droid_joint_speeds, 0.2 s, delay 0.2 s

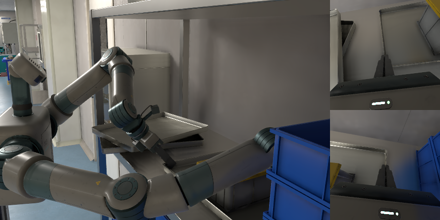R joints 91 44 -60 50 -100 73 -16, 880 -499 23, 63 19 -75, 29 -96 0, 3. L joints 131 -14 -107 96 93 -83 -59, 561 -161 24, 63 19 -76, 29 -96 0, 3. Torso joints 818. Camera 358 -1184 479, 17 95 -25, 98 -17 0

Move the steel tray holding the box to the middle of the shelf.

[-0.01, 0.00, 0.00, 0.00, 0.00, -0.02, 0.00, 1.00, -0.01, -0.01, 0.00, -0.02, 0.00, 0.00, -0.02, 1.00, -0.002]
